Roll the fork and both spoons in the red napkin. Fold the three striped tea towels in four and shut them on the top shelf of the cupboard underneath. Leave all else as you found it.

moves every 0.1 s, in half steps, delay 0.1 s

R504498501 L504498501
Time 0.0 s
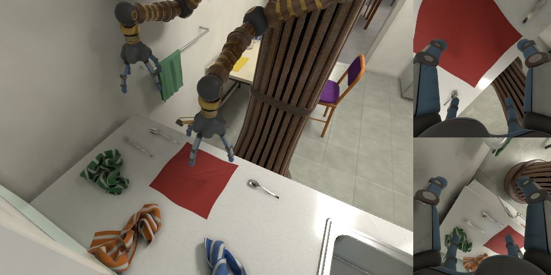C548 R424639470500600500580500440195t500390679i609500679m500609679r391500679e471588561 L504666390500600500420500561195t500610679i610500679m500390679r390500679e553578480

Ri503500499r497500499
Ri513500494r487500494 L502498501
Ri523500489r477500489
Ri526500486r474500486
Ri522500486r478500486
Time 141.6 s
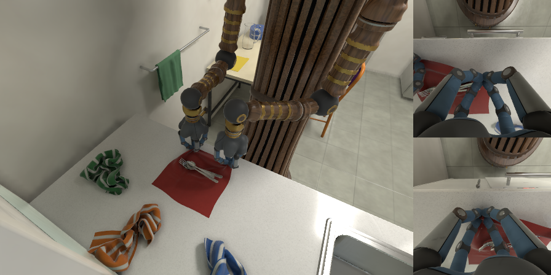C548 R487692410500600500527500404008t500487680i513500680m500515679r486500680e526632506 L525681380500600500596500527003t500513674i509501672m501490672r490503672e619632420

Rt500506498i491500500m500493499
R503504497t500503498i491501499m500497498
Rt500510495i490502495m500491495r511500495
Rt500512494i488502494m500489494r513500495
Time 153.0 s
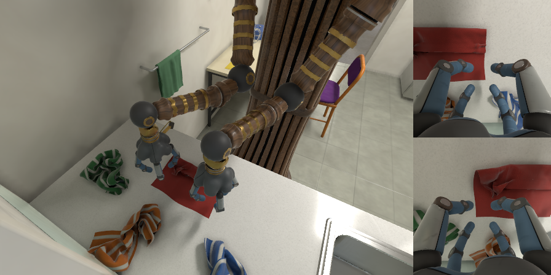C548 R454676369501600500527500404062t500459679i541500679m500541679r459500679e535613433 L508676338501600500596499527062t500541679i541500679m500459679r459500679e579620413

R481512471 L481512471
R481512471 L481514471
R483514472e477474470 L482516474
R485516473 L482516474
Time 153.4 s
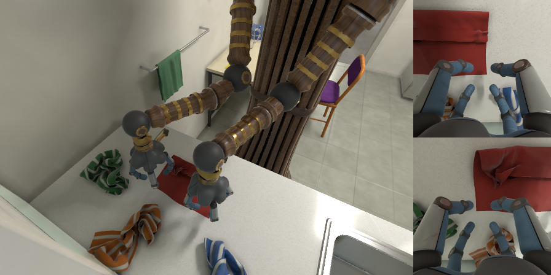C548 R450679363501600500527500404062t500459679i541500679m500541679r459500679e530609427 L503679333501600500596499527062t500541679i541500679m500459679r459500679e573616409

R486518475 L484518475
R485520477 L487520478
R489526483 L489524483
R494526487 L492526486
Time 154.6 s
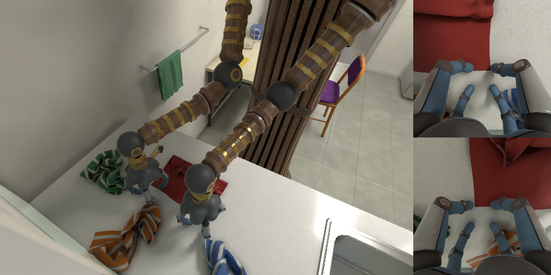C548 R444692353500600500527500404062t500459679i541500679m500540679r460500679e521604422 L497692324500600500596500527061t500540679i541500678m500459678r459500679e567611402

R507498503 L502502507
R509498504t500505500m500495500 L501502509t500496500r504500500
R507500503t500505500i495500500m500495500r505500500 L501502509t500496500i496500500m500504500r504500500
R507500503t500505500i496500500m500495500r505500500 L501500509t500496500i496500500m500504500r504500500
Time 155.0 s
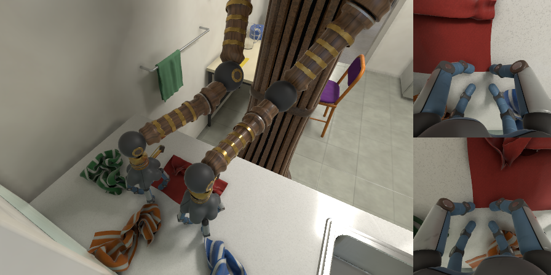C548 R445692353500600500527500404052t500464679i536500679m500536679r464500679e522604422 L497692324500600500596500527054t500536678i537500678m500463678r463500679e567611402

R509498504t500505500i496500500m500495500r505500500 L501500509t500496500r504500500
R509500504t500505500i496500500m500495500r505500500 L501500509t500496500i496500500m500504500r504500500
R507500503t500505500i496500500m500495500r505500500 L501500509t500496500m500504500r504500500
R507498505t500505500i496500500m500495500r505500500 L499500508t500496501i497500501r504500501
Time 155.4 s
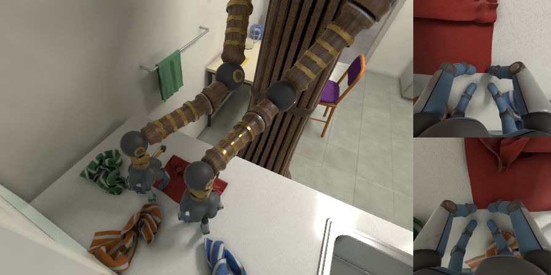C548 R447692354500600500527500404040t500471679i531500679m500530679r470500679e523605423 L497692326500600500596500527044t500531678i532500678m500467678r467500679e567612403

R507500505t500505500i496500500m500495500r505500500 L499500508t500496500i497500500m500504500r504500500
R507500503t500505500i496500500m500494500r505500500 L501502509t500496500i496500500m500504500r505500500
R509500504t500505500i496500500m500495500r505500500 L501502509t500495500i495500500r505500500
R509500504t500505500i496500500m500494500r505500500 L500502511t500496500m500504500r505500500
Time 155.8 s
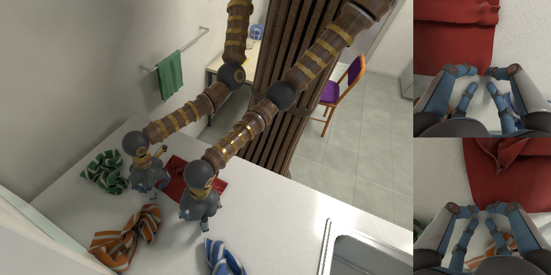C548 R448692354500600500527500404028t500477679i526500679m500524679r475500679e525606424 L496692327500600500596500527035t500526678i528500678m500472678r472500679e568612404

R507500503t500505500i496500501m500494500r505500500 L498502510t500496500i496500500m500504500r505500500
R507500503t500505500i496500501m500494500r505500500 L499502508t500496500i496500500m500504500r505500500
R507500503t500505500i496500500m500494500r505500500 L501502509t500496500i496500500m500504500r505500500
R507500503t500505500i495500500m501494500r506500500 L501502509t500496500i496500500m500504500r505500500
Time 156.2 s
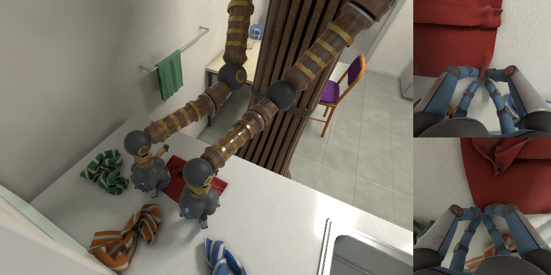C548 R449692355500600500527500404017t500482679i522500679m499518679r480500679e526606424 L496692328500600500596500527026t500522679i524500678m500475678r477500679e568612404

R507500503t500505500i495500500m501494500r506500500 L501502509t500496500i496500500m500504500r505500500
R509500504t500506500i495500500m501494500r506500500 L501502509t500496500i496500500m500504500r505500500
R509500504t500506500i495500500m500494500r506500500 L501502509t500496500i496500500m500504500r505500500
R509500504t500506499i495500500m500493500r506500499 L501502509t500496500i496500500m500504500r505500500
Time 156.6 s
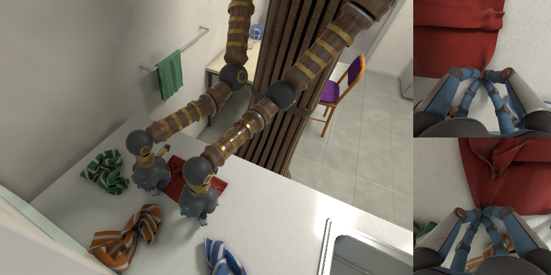C548 R450692355500600500527500404003t500489680i516500679m500511680r486500680e527607425 L496692329500600500596500527016t500516679i519500678m500480679r483500679e568612405

Rt500507499i494500500m500492501r507500499 L501502509t500496500i496500500m500504500r505500500
R507502503t500508500i493500499m500491499r510500500 Lt500496500i496500500m500504500r505500500
R505504504t500509499i492500498 L502502505t500496500i496500500m500504500r505500500
Ri489500500r512501497 Lt500495500i495500500m500505500r505500500
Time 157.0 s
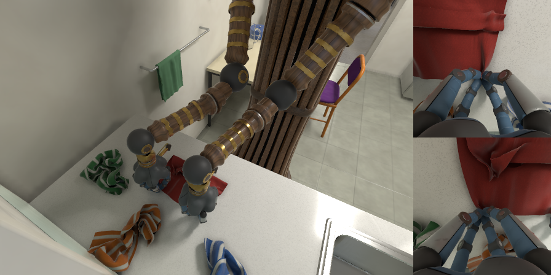C548 R451691355500600500527500404000t500490683i514500681m500508683r487499684e528607426 L495692330500600500596500527008t500512679i515499679m500485679r488500679e568613406

Lt500494500i499501500m500505500r507501500
Ri487501497m499495498 Lt500493499i499501499m500506500r508501501
Rt500512494i488501491m500489495r515500493 Lt500491499m500507499r509501499
Rt500514494i487501491m500487494r516500493 Lt500490498m499509500
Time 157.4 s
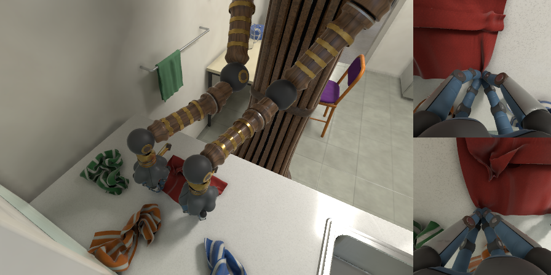C548 R451691355500600500527500404000t500490684i512499684m500508683r488500685e528607425 L495691330500600499596500527005t500511682i516499680m501487681r491500683e568612406

Lt500490497m499511499r507500497
Li497501499m499511498
Lt500488494i492501496m499511492r513501494
Lt500487494i491501496m498510492r514500494
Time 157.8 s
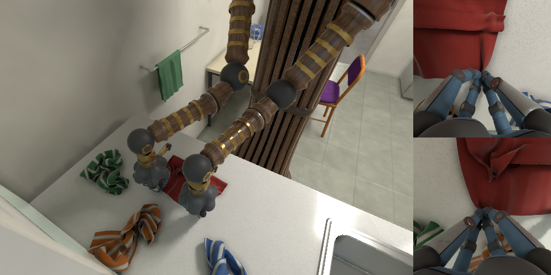C548 R451691355500600500527500404000t500491683i513499683m501508683r489500684e528607425 L495691331500600499596500527000t500510684i516499680m502491683r490500684e568612406

hold
hold
hold
R503502503 L503502503
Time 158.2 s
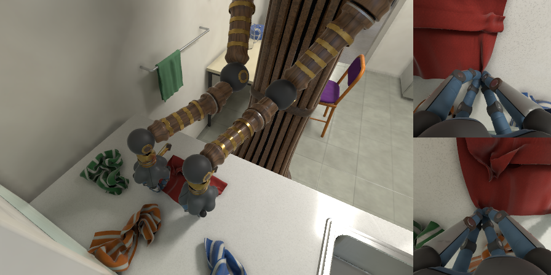C548 R451691355500600500527500404000t500491683i513499683m501508683r489500684e528607425 L495691331500600500596500527000t500509683i515498680m503490681r491498683e568612406

R503494503t500516492i480501488m499481490r521500489e502494494 L502494505t500484492i486502493m497516490r519502490
R504484506t500522489i473501483m499473485r530500484e505494493 L504486506t500478489i479502488m497524485r528502485
R506476507t500524487i469501480m499469482r534500480 L506476507t500475487i476502485m497527482r531502482
R506474511t500524487 L509474510t500475486r531502482
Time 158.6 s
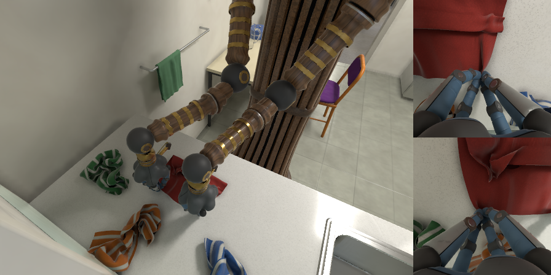C548 R451689356500600500527500404000t500493682i512500682m501508683r489501684e529608425 L495689331500600500596500527000t500509683i515498679m504490681r492498683e568613406

R508474512 L508474514i476502485m497528482
R508476514r533499481 L508476514
R508476514 L508476512
R508478514t500503497i493500496m499498496r504499495 L511478511
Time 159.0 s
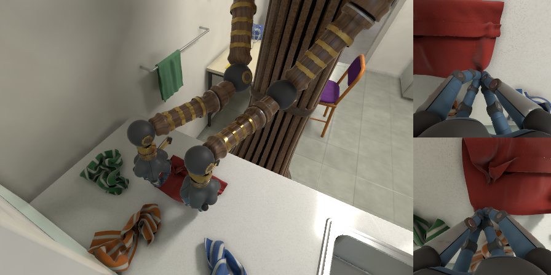C548 R453684358500600500527500404000t500493682i512500682m501508683r490501684e531609427 L497684333500600500596500527000t500508683i515498679m503490681r492497683e570614408

R508478512t500501496 L510480512
R506482513t500502496 L508482512
R506484511i493500496 L507482509
R505486508t500504498i492500496m500494497r508500496 L506486507
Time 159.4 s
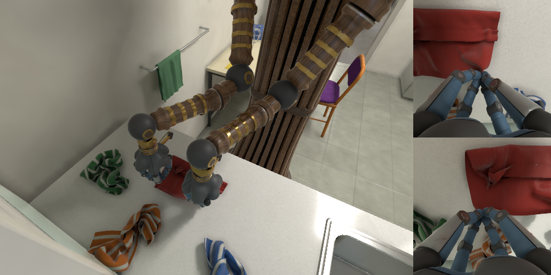C548 R454680361500600500527500404000t500491681i513500682m500510681r487501682e533610429 L499680336500600500596500527000t500508683i515498679m503490681r492497683e572616410

R504490506t500505497i491500495m500493496r510500495 L504490506
R502494505
Rr509499495
Rt500505497i490501495r510499495
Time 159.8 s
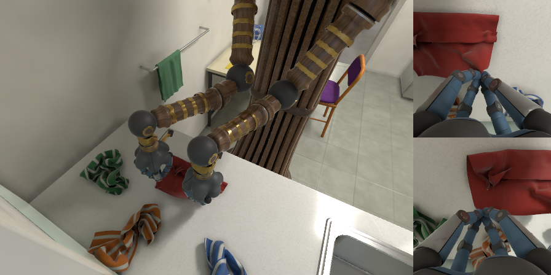C548 R454678361500600500527500404000t500491680i513500682m500510681r487501682e534611429 L499678336500600500596500527000t500508683i515498679m503490681r492497683e572616411

Rm500493496
Rr510499495
Rt500505497m499492496 L503498503
Rr510499494
Rm499493496
Ri491502495
R501502498t500502498i494502496m499496497r507499496
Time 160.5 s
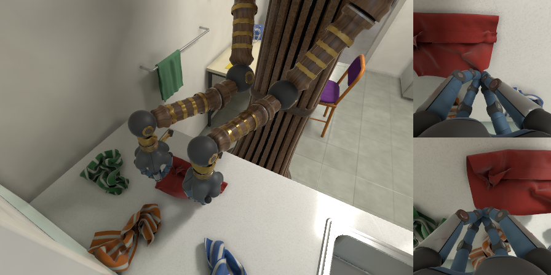C548 R454678361500600500527500404000t500491680i513500681m500509680r487500681e534611429 L499678336500600500596500527000t500508683i515498679m503490681r492497683e573616411

R496506494t500486500i510502499m499512500r491499499
R493508491t500466502i528502499m499530502r470499501
R493508491t500462499i535502499m500539499r472500497
R493510491t500474498i530500499m500531499r470500498
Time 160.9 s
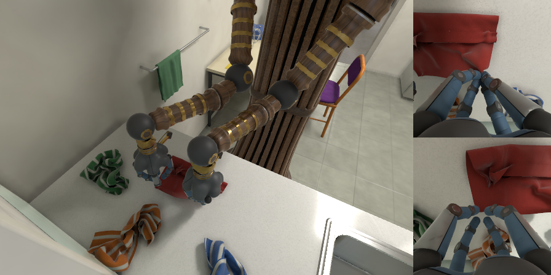C548 R453680360500600500527500404036t500469681i526501680m499525681r473499681e533610428 L499678336500600500596500527000t500508683i515498679m503490681r492497683e573616411

R491508490t500488498r483500498
R494508489t500497499r490500500
R494510489t500499500i502499500m500502500
R493510491i500499500
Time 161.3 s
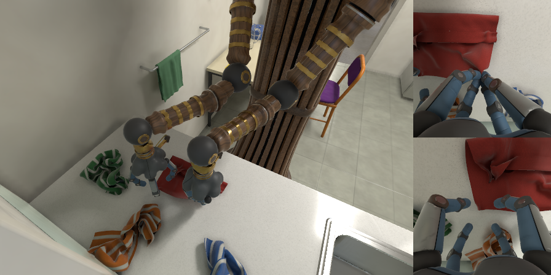C548 R451682357501600500527500404078t500451679i549501679m500548679r452500679e530608426 L499678336500600500596500527000t500508683i515498679m503490681r492497683e573616411

R493508491
R495506492t500501500m500499500r501500500e489486485
R498502495i499499500
L502498501
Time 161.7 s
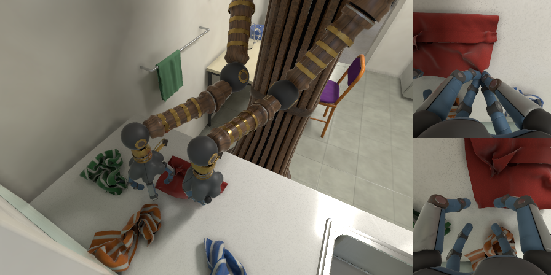C548 R449684355501600500527500404077t500452679i549500679m500548679r452500679e528606424 L499678336500600500596500527000t500508683i515498679m503490681r492497683e573616411

Ri499500500
hold
R502500501
R502506494
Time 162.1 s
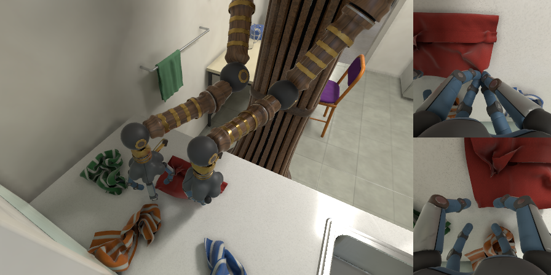C548 R449684355500600500527500404076t500452678i548500679m500548679r452500679e528606423 L499678336500600500596500527000t500508683i515498679m503490681r492497683e573616411

R502510488
R503512486
R501512485
R501514487
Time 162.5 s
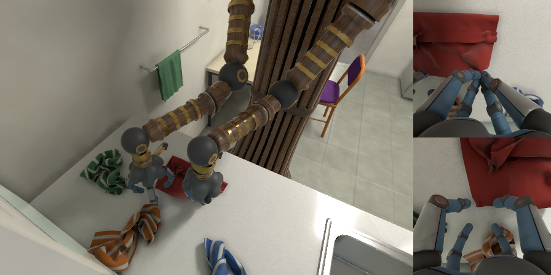C548 R449687352500600500527500404076t500452678i548500679m500548679r452500679e526604422 L499678336500600500596500527000t500508683i515498679m503490681r492497683e573616411

R502514490
R504514495
R503514499
R502512501
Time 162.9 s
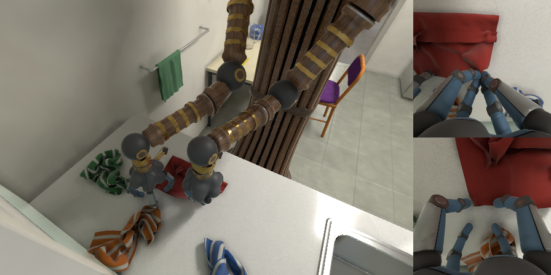C548 R449690350500600500527500404076t500452678i548500679m500548679r452500679e524603421 L499678336500600500596500527000t500508683i515498679m503490681r492497683e573616411

R501508503
hold
hold
hold
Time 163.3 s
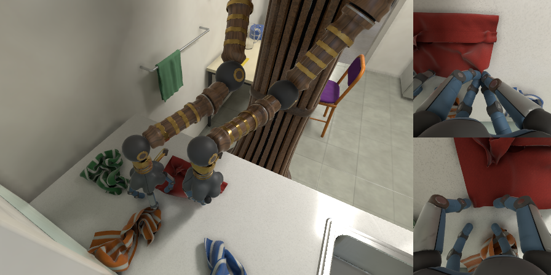C548 R449692350500600500527500404076t500452678i548500679m500548679r452500679e524603421 L499678336500600500596500527000t500508683i515498679m503490681r492497683e573616411

R504500501t500502500i497500500m500497500r502500500
R507500503t500504500i495500500m500495500r505500500
R509500504
R507498505t500504500i495500500m500495500r505500500
R507498505t500504500i496500500m500495500r505500500
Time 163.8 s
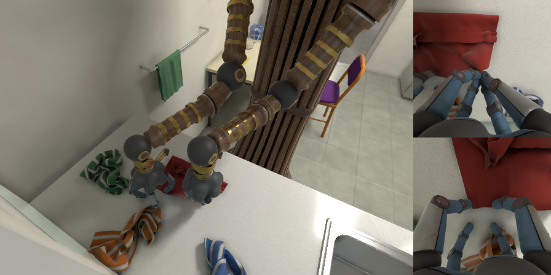C548 R450692350500600500527500404068t500456678i544500679m500544679r456500679e524604422 L499678336500600500596500527000t500508683i515498679m503490681r492497683e573616411

R507500503t500504500i496500500m500495500r505500500
R507498503t500504500i496500500m500495500r505500500
R509498505t500504500i496500500m500495500r505500500
R509498504t500504500i496500500m500495500r505500500
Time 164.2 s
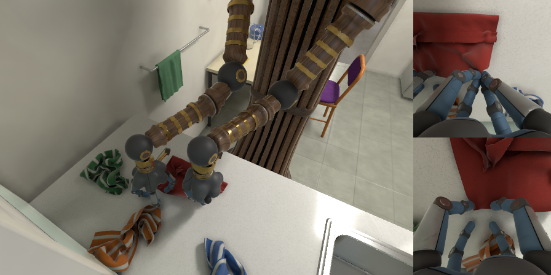C548 R451692350500600500527500404059t500460678i540500679m500539679r461500679e525604422 L499678336500600500596500527000t500508683i515498679m503490681r492497683e572616411

R507498503t500504500i496499500m500495500r505500500
R507500505t500504500i496499500m500495500r505500500
R507500505t500504500i496500500m500495500r505500500
R507498505t500504500i496500500m500495500r505500500
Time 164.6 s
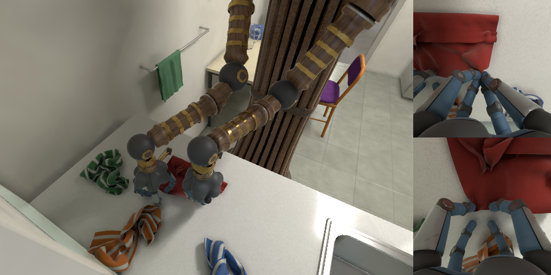C548 R453692351500600500527500404047t500466678i534500678m500532679r467500679e527605423 L499678336500600500596500527000t500508683i515498679m503490681r492497683e573616411

R507498505t500504500i496500500m500495500r505500500
R507500503t500504500i496500500m500495500r505500500
R509500504t500504500i496500500m500495500r505500500
R509498504t500504500i496500500m501495500r505500500
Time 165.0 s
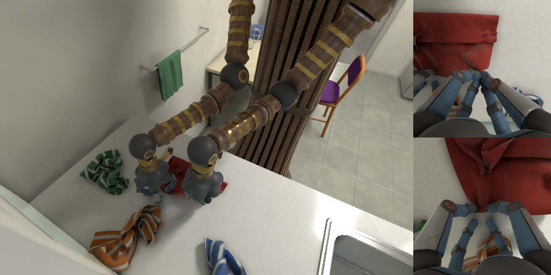C548 R454692351500600500527500404036t500471678i530500678m499527679r473500679e528606424 L499678336500600500596500527000t500508683i515498679m503490681r492497683e573616411

R507498503t500504500i496500500m501495500r505500500
R507500503t500504500i496500500m501495500r505500500
R507500505t500504501i496500501m500495500r505500500
R509500505t500504500i496500500m500495500r505500500
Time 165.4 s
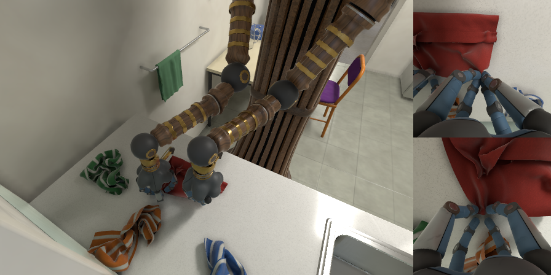C548 R455692352500600500527500404027t500475678i526500678m500522679r478500679e529607425 L499678336500600500596500527000t500508683i515498679m503490681r492497683e572616411

R509500505t500505500i495500500m500495500r505500500
R507500503t500505500i495500500m500494500r505500500
R507500503t500505500m500495500r505500500
R509500505t500505500i495500500m500494500r505500500
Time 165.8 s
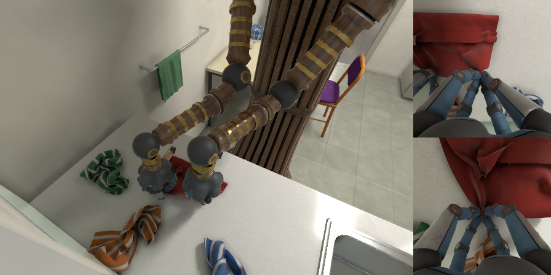C548 R456692352500600500527500404016t500480679i520500679m500516679r483500679e530607425 L499678336500600500596500527000t500508683i515498679m503490681r492497683e572616411

R509500505t500505500i495500500m500494500r506500500
Rt500505500i495499500m500494500r506500500
Rt500506499i495499500m500493501r506501499
Rt500507499i494499500m500492500r509501501
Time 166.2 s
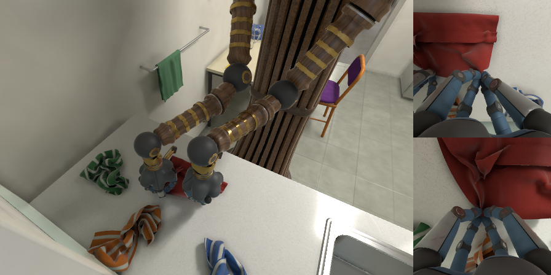C548 R457692352500600500527500404007t500484680i516501679m500511680r488499680e531608426 L499678336500600500596500527000t500508683i515498679m503490681r492497683e572616411

Rt500507499i494500499m500492499r509501500
Rt500507499i492500499r510502498
Rt500509498i491500499
Rt500511498i495500497
